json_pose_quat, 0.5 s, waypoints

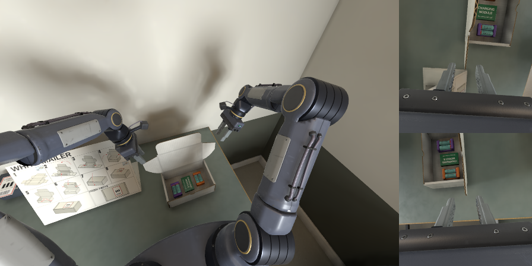R 477 -292 237, -3 50 -86, 100 1 -3, 37. L 475 73 243, -3 -21 -98, -100 -1 3, 36. Base. Camera 48 -28 788, 64 -23 -73, -34 -94 0
{"right": {"position": [0.477, -0.292, 0.237], "rotation": [0.195, -0.682, -0.683, -0.172], "gripper": 0.037}, "left": {"position": [0.475, 0.073, 0.243], "rotation": [0.087, 0.707, -0.698, 0.065], "gripper": 0.036}, "base": [0.000, 0.000, 0.000]}

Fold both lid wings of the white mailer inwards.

{"right": {"position": [0.476, -0.265, 0.185], "rotation": [0.196, -0.680, -0.686, -0.171]}, "left": {"position": [0.473, 0.060, 0.186], "rotation": [0.084, 0.713, -0.693, 0.060]}}
